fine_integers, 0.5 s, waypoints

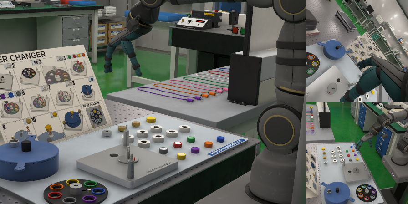R 461 78 287, -7 -8 -99, 100 1 -7, 81, tips 13 -10 103, 20 89 104, 5 90 105. Base. Camera -357 995 537, 60 -76 -26, -78 -63 4
46065,7800,28743,21961,22227,-1652,8060,1265,-1035,10330,1990,8889,10432,532,8960,10529,0,0,0

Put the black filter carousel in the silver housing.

44721,12649,12842,18140,23141,-7728,8060,1264,-1033,10330,1986,8887,10433,528,8960,10529,6,11,0
